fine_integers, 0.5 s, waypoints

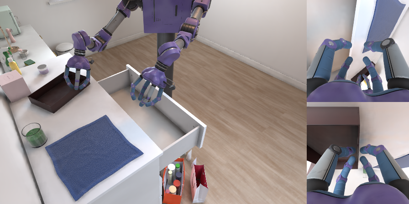R 661 -542 1042, 44 -21 -88, 87 35 35, 25, tips 0 -22 179, 22 0 179, 0 22 179, -23 0 179. L 847 -144 1095, 36 -51 -78, 93 17 33, 56, tips 0 38 179, 38 0 179, 0 -38 179, -37 0 179. Camera 1616 -52 1785, -74 -3 -67, -2 100 -2
66096,-54176,104235,15531,21381,1274,2502,0,-2216,17880,2242,-1,17911,-2,2245,17912,-2277,-1,17897,84742,-14408,109491,16847,18122,-1743,5616,0,3808,17891,3770,0,17902,3,-3769,17900,-3715,-4,17902

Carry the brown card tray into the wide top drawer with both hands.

66431,-54373,102903,15463,21462,1308,0,0,-775,17161,116,7,16810,13,112,16809,-221,15,16784,84756,-14441,109520,16854,18122,-1735,5527,0,3814,17890,3753,0,17918,3,-3750,17916,-3747,-4,17914
